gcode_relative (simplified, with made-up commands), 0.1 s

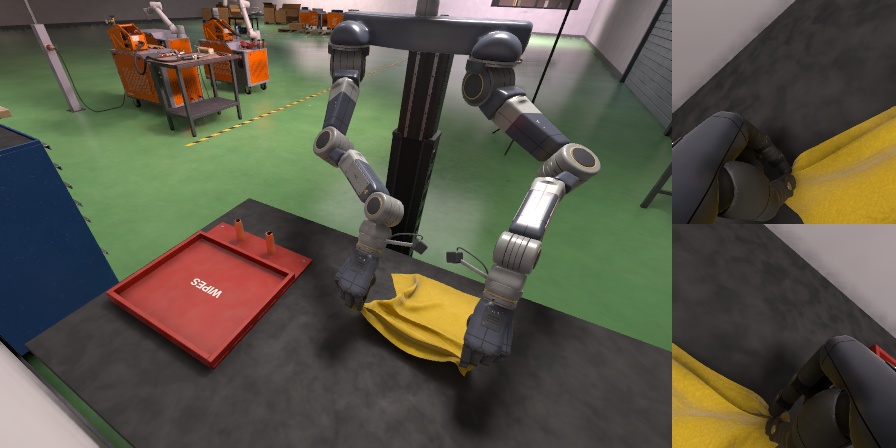R 618 115 64, 0 0 -100, 100 -7 0, 0, tips 13 30 124, 18 44 123, 7 45 62, -10 43 56, -22 42 51. L 617 361 62, -1 0 -100, -100 2 1, 0, tips 16 -49 121, 16 -63 124, 6 -45 63, -10 -43 56, -22 -42 51. Base. Camera 1064 283 654, -71 -37 -59, -48 88 3

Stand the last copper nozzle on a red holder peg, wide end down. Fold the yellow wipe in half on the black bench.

G4 P0
